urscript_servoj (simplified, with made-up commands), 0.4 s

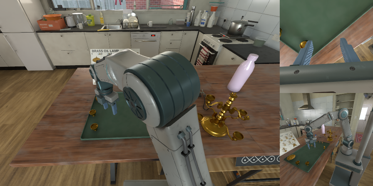R joints -54 19 -18 99 6 64 69, 434 299 1071, -1 -1 -100, -59 -81 1, 56. Torso joints 521. Base. Camera 8 149 1542, 76 0 -65, -1 -100 0
servoj([-0.9356, 0.3270, -0.3218, 1.7351, 0.1058, 1.1090, 1.2127])
rq_move(126)
set_torso([0.521])
set_base([0.000, 0.000, 0.0000])

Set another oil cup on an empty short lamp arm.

servoj([-1.0137, 0.5556, -0.2614, 1.6049, 0.1567, 1.0009, 1.3579])
set_base([0.000, 0.000, -0.0002])
